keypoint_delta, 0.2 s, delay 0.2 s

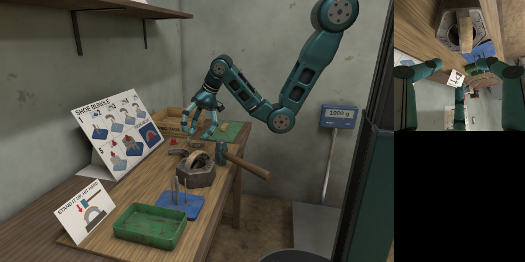R -15 312 837, -34 85 -40, 23 -33 -91, 68, tips 0 -42 153, 36 21 152, -37 21 153. Base. Camera 501, -1 35 94, 100 2 0

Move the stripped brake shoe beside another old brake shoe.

R489499446520503562574559575m500500500 B500500500
